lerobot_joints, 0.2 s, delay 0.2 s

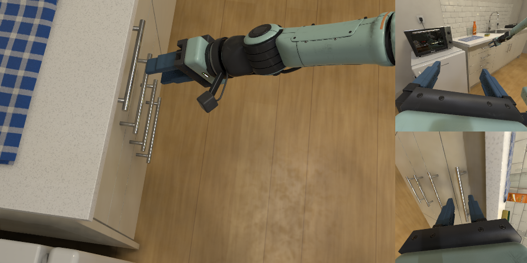R joints -48 -28 -112 98 83 12 -31, 123 -752 846, 58 -58 -57, 41 -40 82, 34. L joints 1 4 -4 114 73 72 35, 333 55 1021, 20 -97 -10, -95 -17 -28, 94. Torso joints 201. Camera 287 -416 1605, -18 -25 -95, -80 60 0
{"right_j1.pos": -48.2, "right_j2.pos": -28.4, "right_j3.pos": -111.9, "right_j4.pos": 98.5, "right_j5.pos": 83.0, "right_j6.pos": 11.9, "right_j7.pos": -30.9, "right_grip.pos": 36, "left_j1.pos": 1.3, "left_j2.pos": 4.0, "left_j3.pos": -3.6, "left_j4.pos": 114.0, "left_j5.pos": 73.2, "left_j6.pos": 72.4, "left_j7.pos": 35.3, "left_grip.pos": 100, "t1.pos": 200.6}

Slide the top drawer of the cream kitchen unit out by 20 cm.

{"right_j1.pos": -66.8, "right_j2.pos": -34.6, "right_j3.pos": -127.0, "right_j4.pos": 84.6, "right_j5.pos": 69.8, "right_j6.pos": 11.8, "right_j7.pos": -18.1, "right_grip.pos": 34, "left_j1.pos": 1.3, "left_j2.pos": 4.0, "left_j3.pos": -3.6, "left_j4.pos": 114.0, "left_j5.pos": 73.2, "left_j6.pos": 72.4, "left_j7.pos": 35.3, "left_grip.pos": 100, "t1.pos": 200.6}
